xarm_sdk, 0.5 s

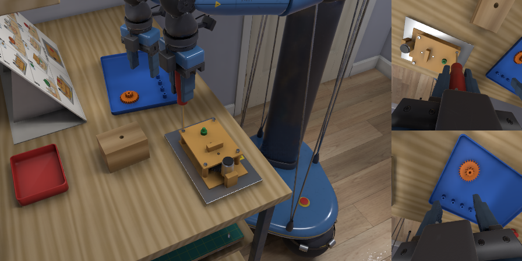R 300 -399 109, 0 0 -100, -24 -97 0, 60. L 446 -230 186, 0 0 -100, -53 -85 0, 27. Base. Camera 1045 14 723, -66 -23 -72, -34 94 0
right.set_servo_cartesian([299.9, -399.5, 108.7, -179.9, 0.1, -13.7])
right.set_gripper_position(545)
left.set_servo_cartesian([446.1, -230.0, 186.5, -179.9, -0.2, -31.8])
left.set_gripper_position(242)
base.move(0.0, 0.0, 0.0)

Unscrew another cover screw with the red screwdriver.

right.set_servo_cartesian([299.9, -399.4, 108.7, -179.9, 0.0, -13.7])
left.set_servo_cartesian([446.7, -228.9, 186.5, -180.0, -0.2, -97.5])
left.set_gripper_position(3)
base.move(0.0, -0.1, 0.0)
